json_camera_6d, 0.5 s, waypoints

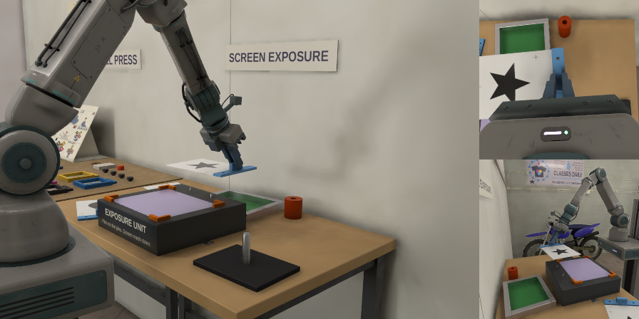R -10 6 1268, 36 73 58, 76 13 -64, 11. Camera 446, 1 -98 -19
{"arm": {"position": [-0.010, 0.006, 1.268], "rotation": [0.542, -0.670, 0.507, 0.760, 0.133, -0.637], "gripper": 0.011}}

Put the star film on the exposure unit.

{"arm": {"position": [-0.053, 0.015, 1.316], "rotation": [0.129, -0.711, 0.691, 0.990, 0.050, -0.133], "gripper": 0.000}}
